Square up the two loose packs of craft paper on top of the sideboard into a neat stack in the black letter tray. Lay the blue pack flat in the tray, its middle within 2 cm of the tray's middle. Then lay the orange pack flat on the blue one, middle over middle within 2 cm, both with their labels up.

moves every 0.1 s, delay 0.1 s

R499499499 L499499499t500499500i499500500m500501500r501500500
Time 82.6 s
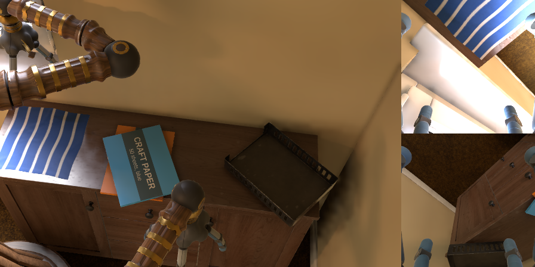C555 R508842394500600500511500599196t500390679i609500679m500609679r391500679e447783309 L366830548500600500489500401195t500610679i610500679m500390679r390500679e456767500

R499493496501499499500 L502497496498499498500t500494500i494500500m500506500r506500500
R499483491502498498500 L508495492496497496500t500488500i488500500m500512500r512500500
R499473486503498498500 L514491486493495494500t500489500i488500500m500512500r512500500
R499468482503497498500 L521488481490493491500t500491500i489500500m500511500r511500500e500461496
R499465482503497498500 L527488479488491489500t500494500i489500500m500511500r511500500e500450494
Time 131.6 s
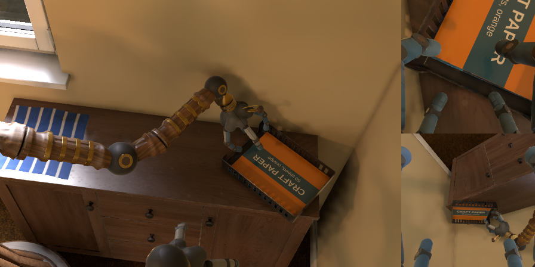C555 R511797356518594529482474595196t500390679i609500679m500609679r391500679e432783273 L570891522555582482534459415110t500565679i564500679m500435679r437501679e453845465

L489460499498500494500
L489453498497500493500
L488450498497500492500
L487450498497500492500
L487451497497500492500
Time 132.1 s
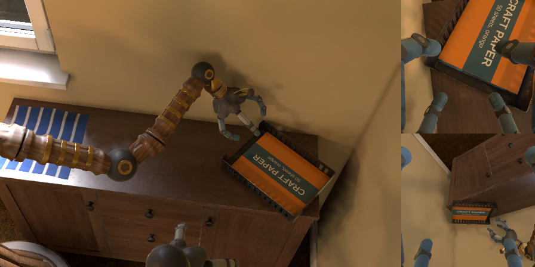C555 R511797356518594529482474595196t500390679i609500679m500609679r391500679e432783273 L564867521565573480528452417110t500565679i564500679m500435679r435500679e453845459

L488454498497500492500
L491464498498501494500
L493475499498501496500
L496488500
L499496500
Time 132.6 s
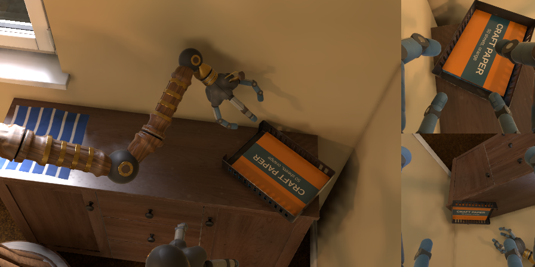C555 R511797356518594530482474595196t500390679i609500679m500609679r391500679e432783273 L559848521573564477522446419110t500565679i564500679m500435679r435500679e455842456

hold
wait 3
L498498499
L498498498
hold
hold
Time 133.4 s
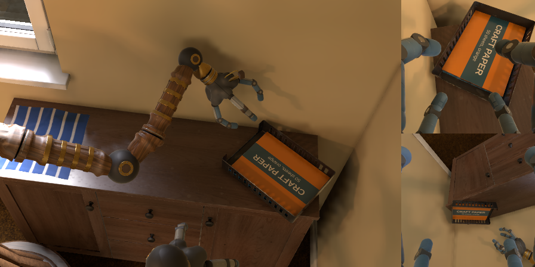C555 R511797356518594529482474595196t500390679i609500679m500609679r391500679e432783273 L559848520573564477522446419110t500565679i564500679m500435679r435500679e455841456

hold
hold
hold
hold
hold
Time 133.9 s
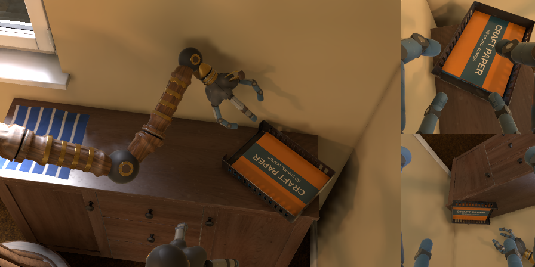C555 R511797356518594529482474595196t500390679i609500679m500609679r391500679e432783273 L559848520573564477522446419110t500565679i564500679m500435679r435500679e455842456

hold
hold
hold
hold
hold
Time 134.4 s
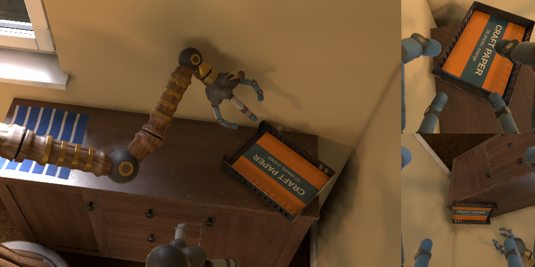C555 R511797356518594529482474595196t500390679i609500679m500609679r391500679e432783273 L559848520573564477522446419110t500565679i564500679m500435679r435500679e455842456

done
